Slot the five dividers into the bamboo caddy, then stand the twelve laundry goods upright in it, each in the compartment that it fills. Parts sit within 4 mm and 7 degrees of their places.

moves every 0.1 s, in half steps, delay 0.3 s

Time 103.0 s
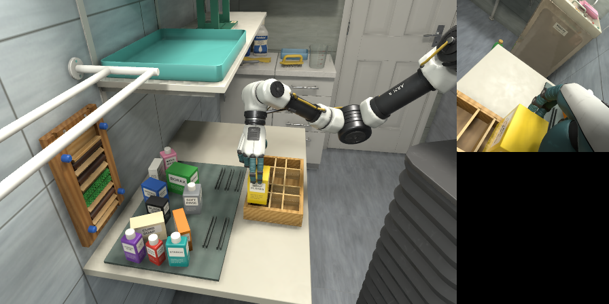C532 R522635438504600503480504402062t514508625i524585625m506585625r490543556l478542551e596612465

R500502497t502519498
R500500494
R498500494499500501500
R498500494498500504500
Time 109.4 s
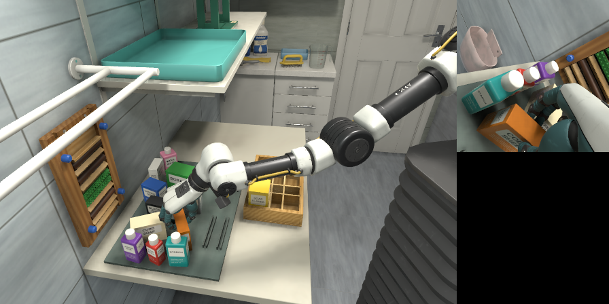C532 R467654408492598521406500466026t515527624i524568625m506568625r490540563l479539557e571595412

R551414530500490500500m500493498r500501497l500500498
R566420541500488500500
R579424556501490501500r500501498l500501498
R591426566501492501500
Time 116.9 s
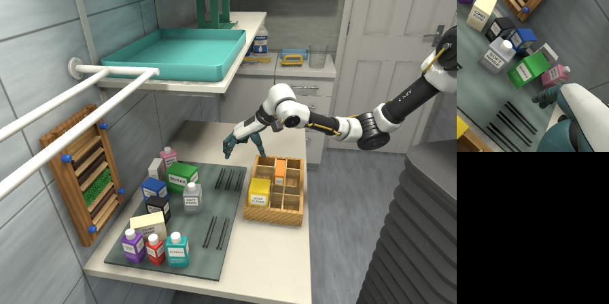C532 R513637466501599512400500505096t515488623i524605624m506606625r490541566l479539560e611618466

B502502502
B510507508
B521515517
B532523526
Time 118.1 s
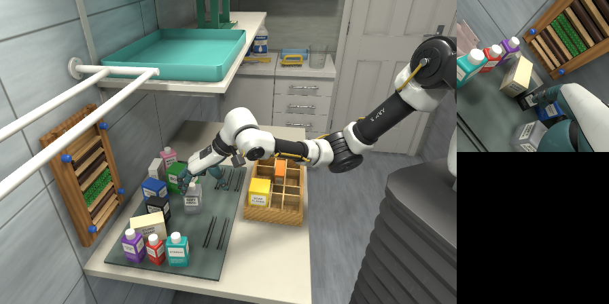C532 R481638420499599512400500490096t515488623i524605624m506606625r490541566l479539560e580619438

hold
hold
hold
hold
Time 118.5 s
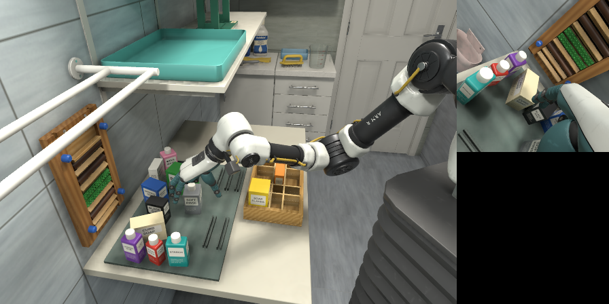C532 R479637415498599512401500488096t515488623i524605624m506606625r490541566l479539560e575618433

hold
hold
hold
hold
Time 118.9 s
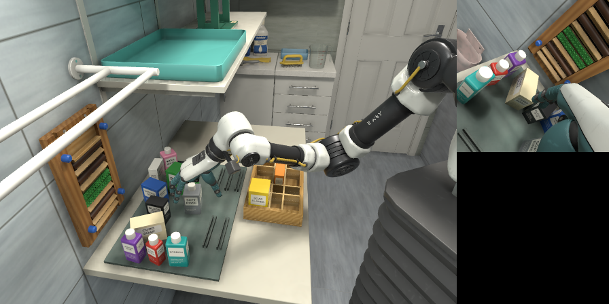C532 R478637415498599512401500488096t515488623i524605624m506606625r490541566l479539560e575619432

hold
R483500496496496500500
R461504494493494500500
R432510493487490499500
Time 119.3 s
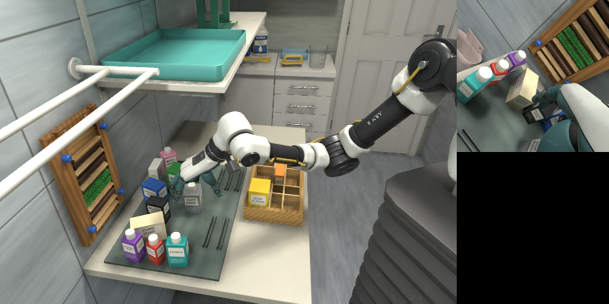C532 R478637415498599511401500488096t515488623i524605624m506606625r490541566l479539560e575618432

R409514491486486500500
R391514488487484499500
R383514486492484498500
R391520484496486498500
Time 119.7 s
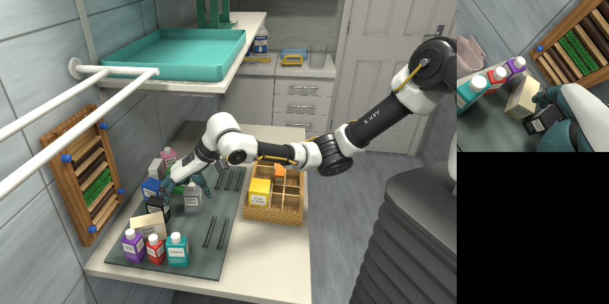C532 R469639414499600506401500483096t515488623i524605624m506606625r490541566l479539560e570617431

R409528486497488499500
R443532491500492500500
R472530496501496502500
R493520497
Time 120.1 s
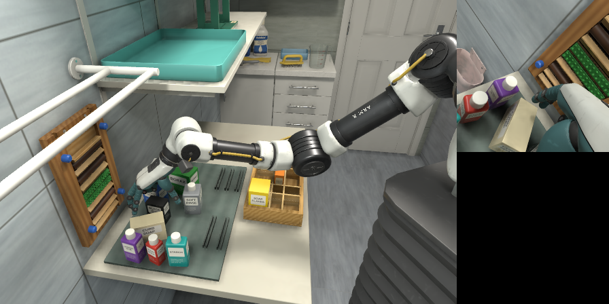C532 R448644412501600500404501474096t515488623i524605624m506606625r490541566l479539560e552608420

hold
hold
hold
hold
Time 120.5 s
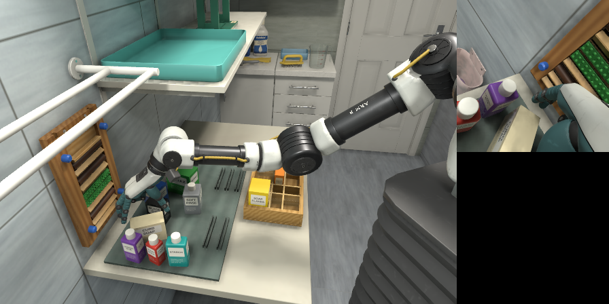C532 R442649411501600500404501471096t515488623i524605624m506606625r490541566l479539560e544602413

hold
R504496500
hold
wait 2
R504500500
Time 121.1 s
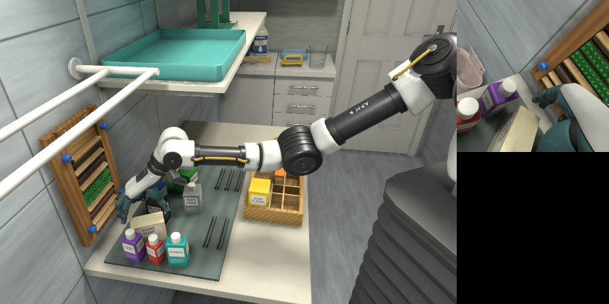C532 R442649411500600500404500471096t515488623i524605624m506606625r490541566l479539560e544602413

R504506500500498500500
R504510500
R502512499
R502518499
R503524498t500509501i500493501m500495500
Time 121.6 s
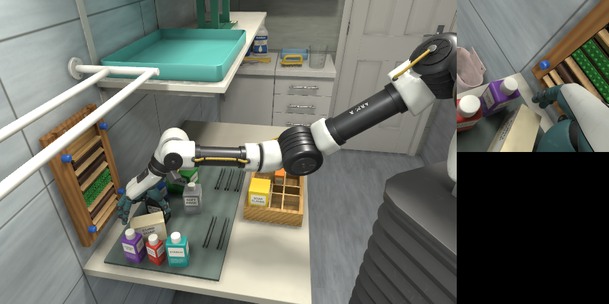C532 R442651411501600500405501470096t515488623i524605624m506606625r490541566l479539560e544602413

R503520498i500492501
R503512498t500508501i500493501
Rt500501500i500500501m500495500
hold
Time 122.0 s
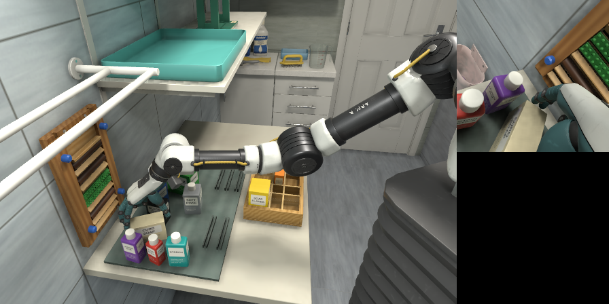C532 R442655411501600500405501470094t515493624i524601625m506603625r490541566l479539560e544602413

Rm500500499
Rt500509501i500494500m500499500l500500499
Rt500517502i500491501m500496500r500500497l500500498
Rt501522502i499490501m500491501l501500497
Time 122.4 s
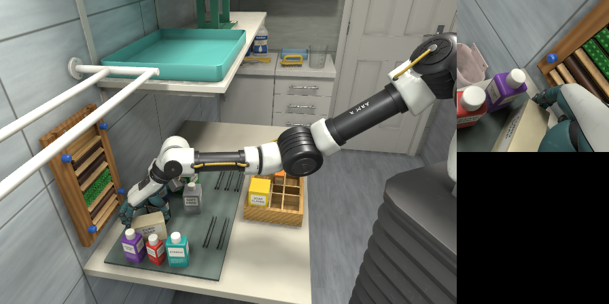C532 R442656411500600500405500470092t515494624i524602626m506599625r490541566l479539560e544602412

Rt501520502m500490501r500500497
R503488501t501520501i499489502m500489501r500500497l501501497
R503476501
R507452500r500500497l500500498
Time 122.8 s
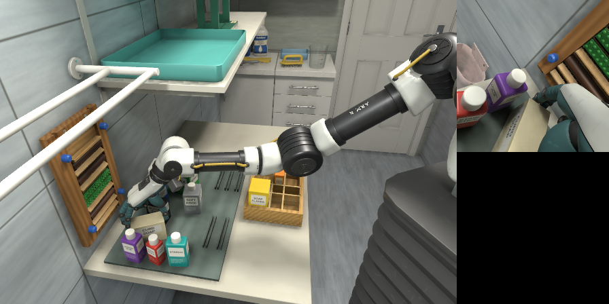C532 R442656411501600500405501470088t515497624i524600625m506600625r490540563l479539557e544602412

R518426498r500501497l500500498
R540414496501500502500
R566416496503498501500r500501497l500501498
R590426493504496500500
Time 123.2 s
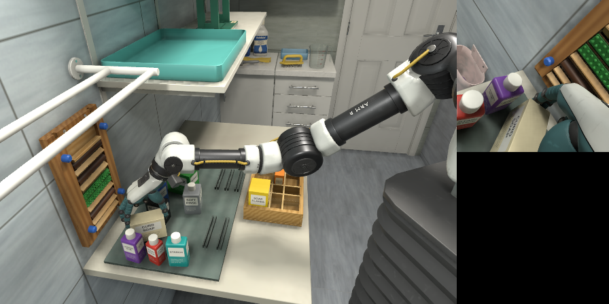C532 R443652411501600500405501470087t515497624i524600625m506599625r490540560l479539555e544602413

R608428491504496500500
R619430482506496499500r500501499l500501499
R614432475508494497500
R599438469510494496500
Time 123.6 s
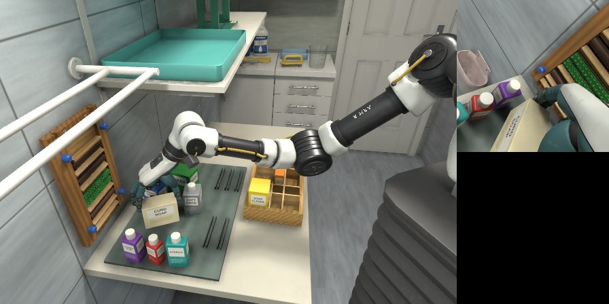C532 R455637411500600502405500469087t515497624i524599625m507599625r490541557l478540552e553609421

R573450470510496496500
R549464476506496499500
R524480485503498498500
hold
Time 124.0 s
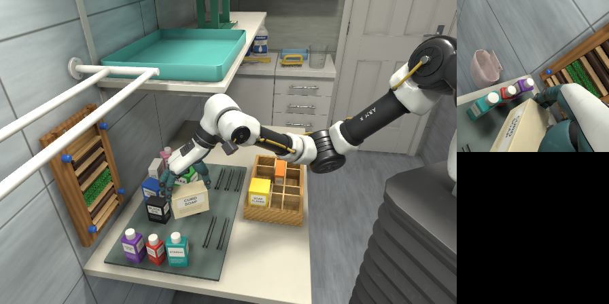C532 R476625407500600508406503466087t515497624i524599625m507599625r490542557l478541551e565614430

hold
R502494499
hold
R503494498 B499502495
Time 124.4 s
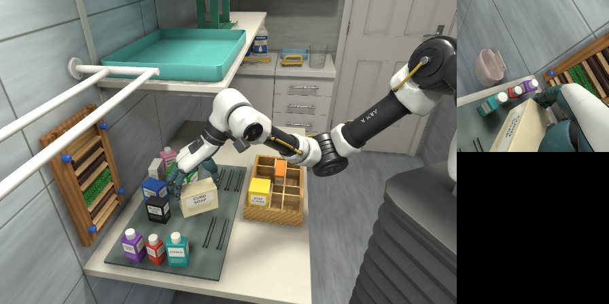C532 R480622405501599510406504465087t515497624i524599625m507599625r490542557l478541551e566615429

B497506483
B493512466
B490518450
B488523438
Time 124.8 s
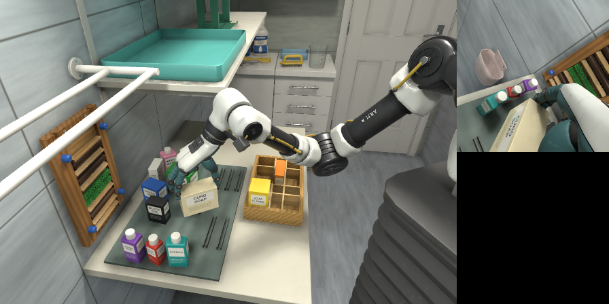C532 R481622406501599510406505466087t515497624i524599625m507599625r490542557l478541551e566615429

B486526429
B486527426
B487526429
B488524437
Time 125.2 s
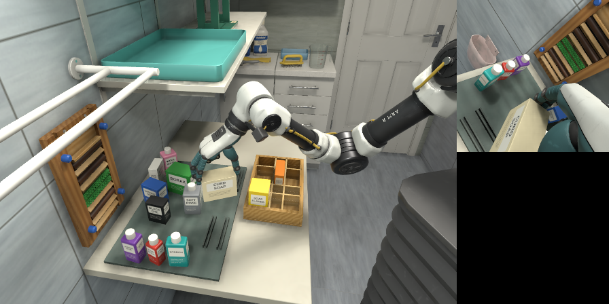C532 R496622420503599510402504480087t515497624i524599625m507599625r490542557l478541551e581615430

B490520447
B493513463
B496507480
hold
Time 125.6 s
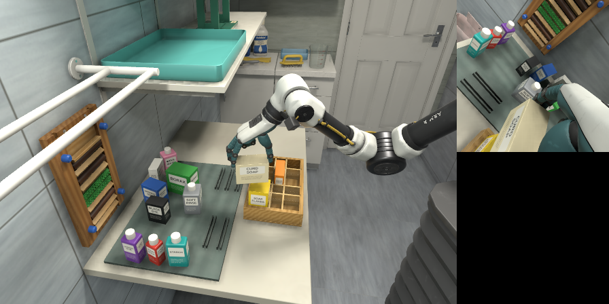C532 R518622435504599509400504500087t515497624i524599625m507599625r490542557l478541551e605615429

hold
hold
hold
hold
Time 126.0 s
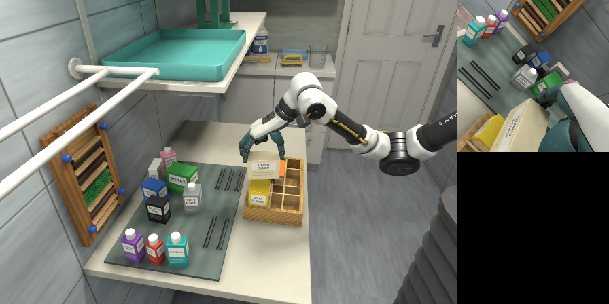C532 R525622439505600509400504505087t515497624i524599625m507599625r490542557l478541551e613615428

hold
hold
hold
R500496500500498500500
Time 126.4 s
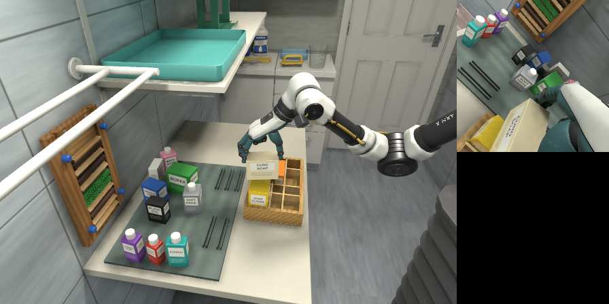C532 R524622438505599509400505505087t515497624i524599625m507599625r490542557l478541551e613615427

R501494506500488500500
R500492514500476500500
R502490528500460500500
R504490539501446498500
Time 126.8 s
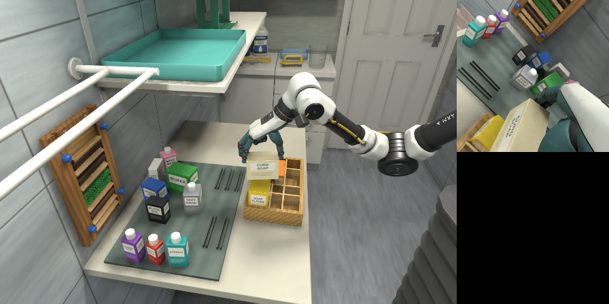C532 R524622439505600509400505504087t515497624i524599625m507599625r490542557l478541551e613615427

R507490549501436498500
R511492551500432500500
R517496549499430502500
R525500549501430503500
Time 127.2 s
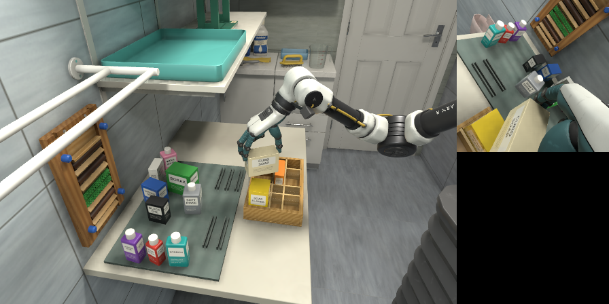C532 R524622445503599510403506475087t515497624i524599625m507599625r490542557l478541551e616608439

R539506546502430501500
R553512546500432500500
R576524541500434500500
R594534536500438500500
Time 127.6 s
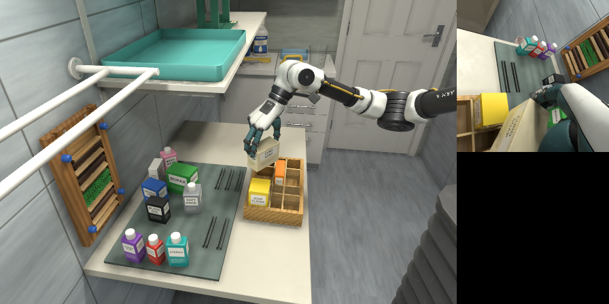C532 R527622455498599511425505435087t515497624i524599625m507599625r490542557l478541551e620595452

R603540527500446500500
R594536522500454500500t501520501i500489502m499490500r500501499l500501499
R576530514500466500500
R550520508500476500500
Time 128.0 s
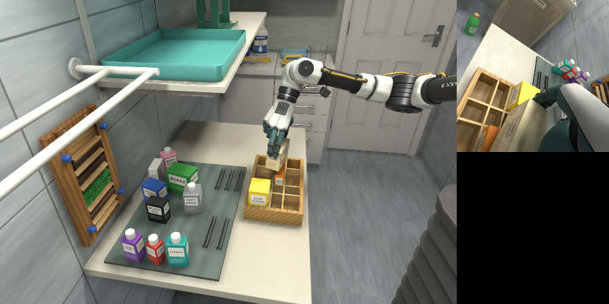C532 R542628463493599509459506409087t515497624i524599625m507599625r490542557l478541551e627585459

R525510503
R510502500
hold
hold
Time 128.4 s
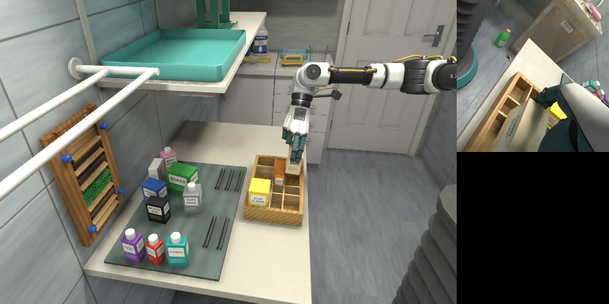C532 R555634466491599507479505402087t515497624i524599625m506599625r490543556l478542551e636575465

hold
R502526497501500503500
R503552495503500507500
R503554495
R501528496
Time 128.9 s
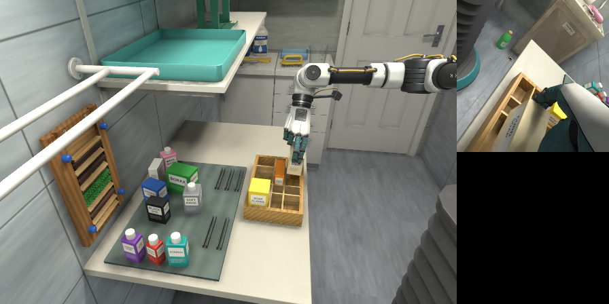C532 R555635466491599507479505402087t515497624i524599625m506599625r490543556l478542550e637574465

R499510497
R501504496
R502502497
R505500493
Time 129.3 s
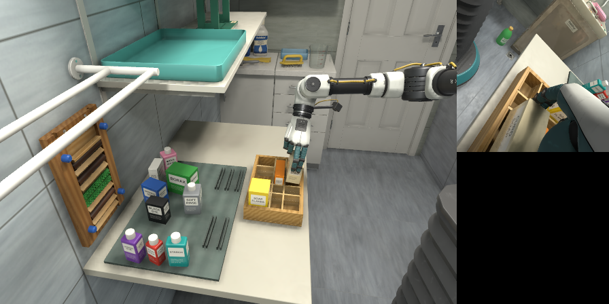C532 R556644466488599508479506402087t515497624i524599625m506599625r490543556l478542550e637580463

R506498492
R504498491498500499500
R499502497496502495500
R494506501492502490500
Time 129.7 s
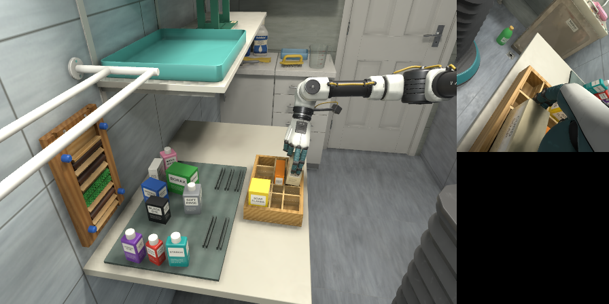C532 R556645466488599508479506402087t515497624i524599625m506599625r490543556l478542550e637581462

R494504501
hold
hold
hold
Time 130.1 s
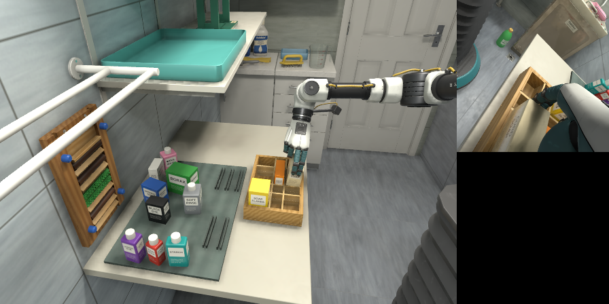C532 R556646465491599506478504402087t515497624i524599625m506599625r490543556l478542550e636584461

R499506502498500496500
R494520505493500493500
R493532503
R496534499
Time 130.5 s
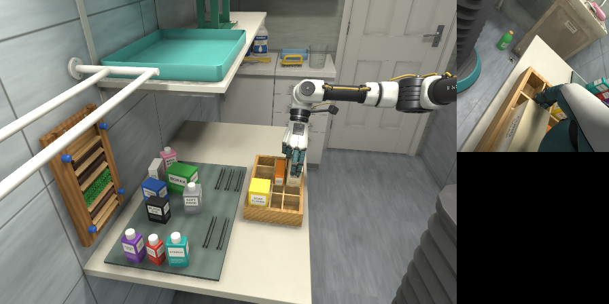C532 R555647466493600505478503402087t515497624i524599626m506599625r490543556l478542550e634587460

R501528498501498498500t499521501m500491500
R501520498t500515501i500492501m500493500
R501510498t500505501i500497501m500498500
R501506498t501499500i500501500m500501500
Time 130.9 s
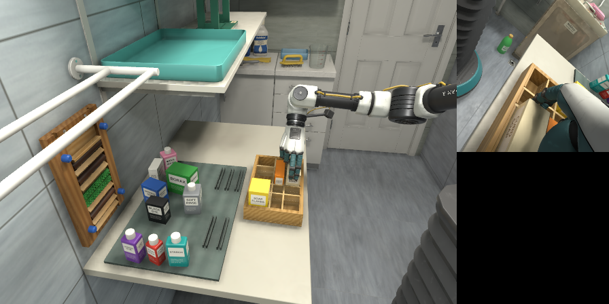C532 R554653466496600501479500402087t515497624i524599626m506599625r490543556l478542550e628593455

Rt501497500i500502500m500503500
Rt500496500i500503500m500505500
Rt500495499i500504499m500505500r500498504l501498503
Ri500504499m500502500r500499504l501497504
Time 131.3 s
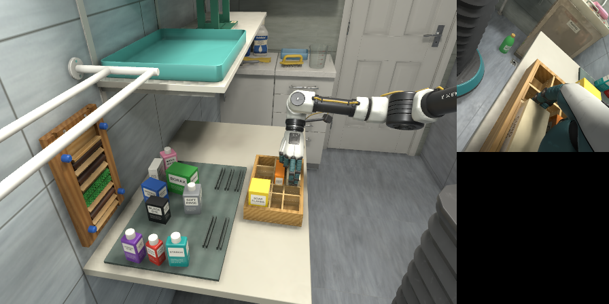C532 R554657467497600501479501402090t515495624i524600625m506600625r490543556l478542550e626596453

Rt500499500i499500500r500498507l500498504
R501486498
R502466497r500500504l500500502
R497444493500502500500t500515501i500487501m500488500r500500504l501499505
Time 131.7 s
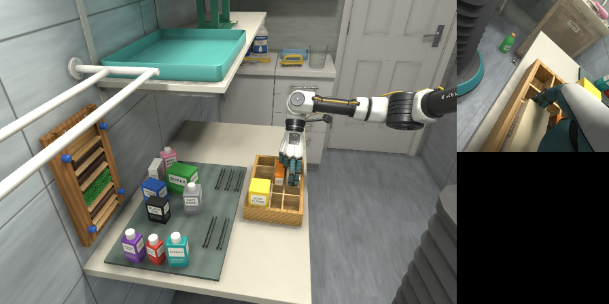C532 R554657467497600502479501402096t515490623i524604625m506605625r490542559l478540553e626596453

R487428486500504500500t500511501
R463428472499510497500t500512500i500489500m500488500
R435438453499518494500t500509499i500492499m500488500
R410456433496526492500t500510500i500491500m500488500
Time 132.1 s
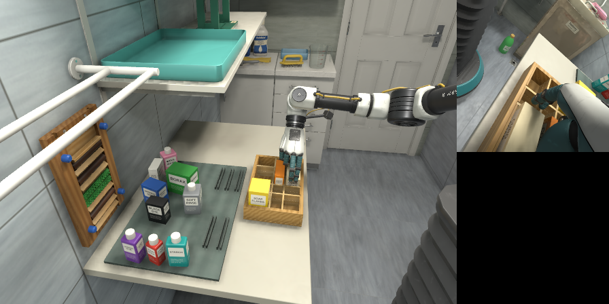C532 R554652466497600502479501402093t515493624i523600626m506602625r490541564l478539557e628593455

R396468423496532492500t500512500i500490500m500488500
R390478416496536492500t500512500i500488500m500488500
R391486415496540492500t500510500i500489500m500489500
R395490413495542494500t500508500i500494500m500495500
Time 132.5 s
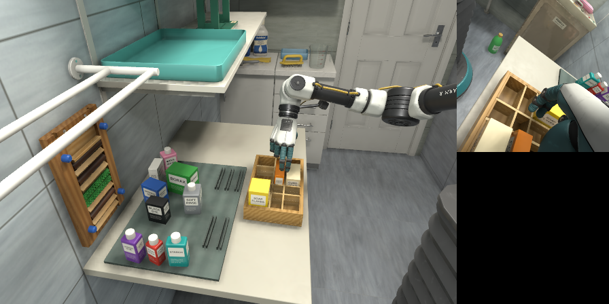C532 R544640459500600501469501405062t515508624i523585626m506585625r490541566l479539560e621594453

R397496409493544495500t500502500i500496500m500497500
R399496410493546495500t500503500
R399498410491548496500t500503499i500496499m500496499r500500499l500500499
R399496410491548496500t500500499i500499500m500499500r500499500l500501500
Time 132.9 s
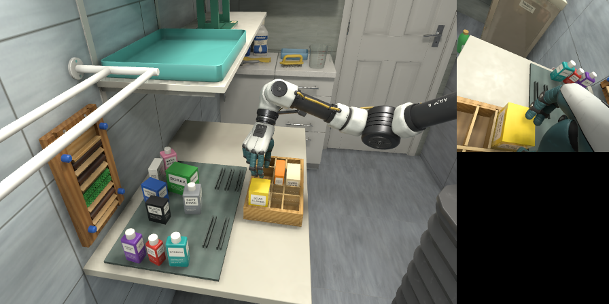C532 R523638443506600496446500416037t515520625i523573626m506572625r490541566l479539560e604602438

R400498409489548495500t500501500
R401496407491550496500
R403492408492552497500
R407490406495556497500
